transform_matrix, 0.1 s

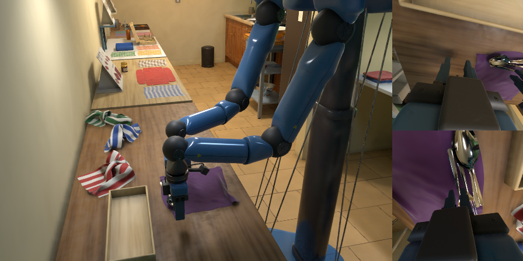R 510 31 835, 0 0 -100, 100 -6 0, 15. L 542 245 877, 0 0 -100, -1 -100 0, 35. Base. Camera 647 1065 1540, -18 -89 -42, -98 21 -2
right matrix: 0.058 0.998 0.002 0.510 0.998 -0.058 -0.002 0.031 -0.002 0.003 -1.000 0.835; gripper: 0.015
left matrix: 1.000 -0.006 0.000 0.542 -0.006 -1.000 0.000 0.245 0.000 0.000 -1.000 0.877; gripper: 0.035
base: 0.000 0.000 0.000

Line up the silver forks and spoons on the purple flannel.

right matrix: 0.052 0.999 0.003 0.510 0.999 -0.052 -0.001 0.031 -0.001 0.004 -1.000 0.825
